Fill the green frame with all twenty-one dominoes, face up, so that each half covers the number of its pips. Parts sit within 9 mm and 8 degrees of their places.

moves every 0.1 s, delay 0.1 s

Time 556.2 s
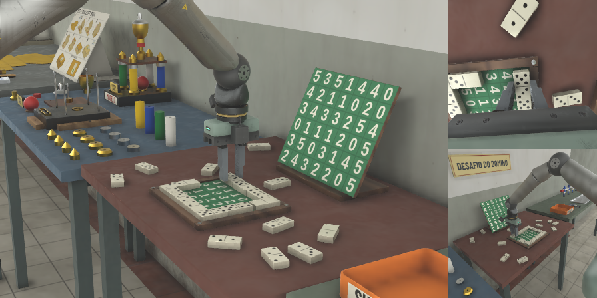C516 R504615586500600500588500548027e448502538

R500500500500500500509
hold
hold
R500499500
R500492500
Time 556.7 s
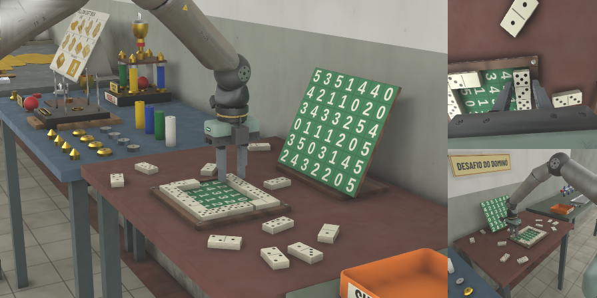C516 R504615586500600500588500548036e449502538

R498486501500500500504e493491501
R489488506500499500500
R478494513500497500500
R466496518500495500500
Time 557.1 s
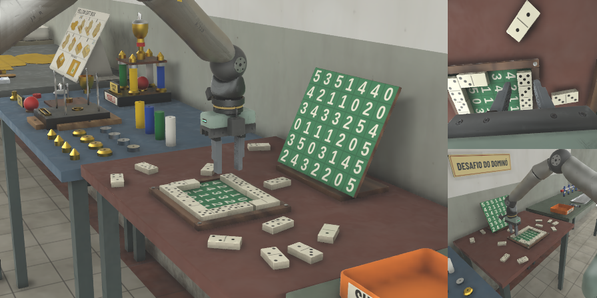C516 R501610588500600500587500549040e446499539

R457495523500494500500
R453496525500494500500
R453498526500494500500
R454500526500493500500
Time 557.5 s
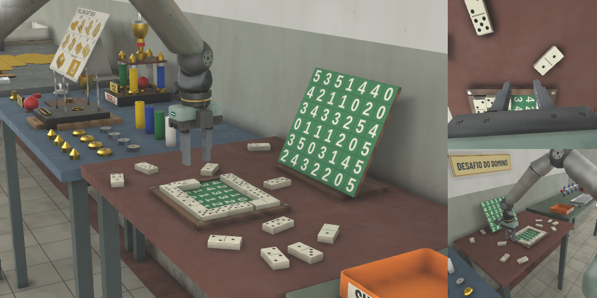C516 R482609598501600500582499557040e438493543

R454503525500493501500
R457504524500494501500
R461506522500495500500
R469508517500496500500
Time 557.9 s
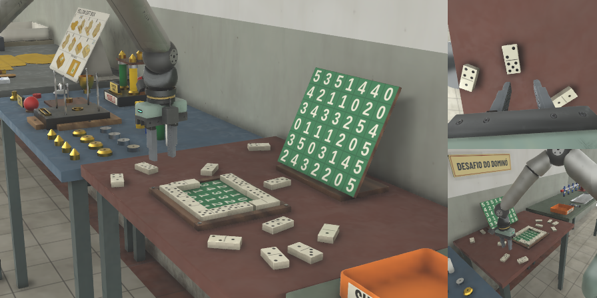C516 R462610609500600500576500565040e430490550

R478509511500497500500
R489506506
hold
hold
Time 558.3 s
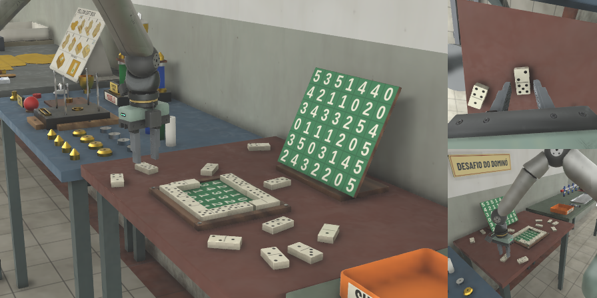C516 R454613613500600500574500567040e427491554

hold
R500507500
R500513500
R500510500
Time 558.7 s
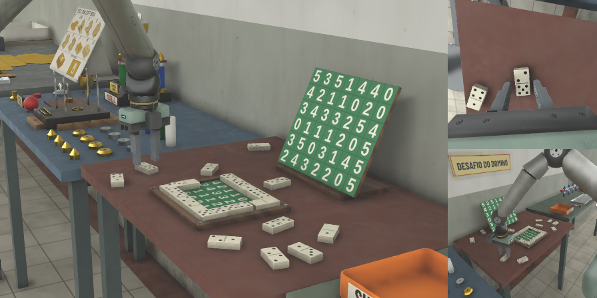C516 R454615613500600500574500567040e427491555

R500504500500500500460
hold
hold
hold
R500498500
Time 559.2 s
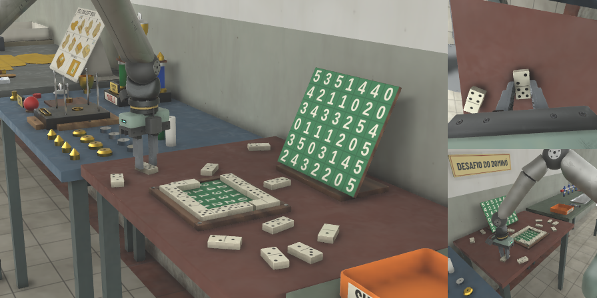C516 R454617613500600500574500567027e428493556

R500490500
R502480498500502500500
R510479489500509500500
R520483478500519500500
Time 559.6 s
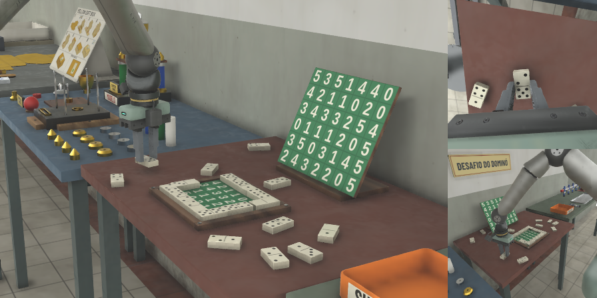C516 R455611612500600500576499565027e427490554

R532489466500530501500
R540493458500537500500
R542496454500540500500
R542497454500541500500
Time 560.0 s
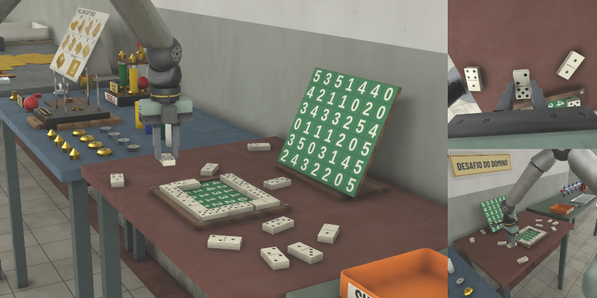C516 R470607596500600500597500523027e428486546

R544499453499541500500
R544500454499540500500
R542501454500540500500
R541503455500540500500
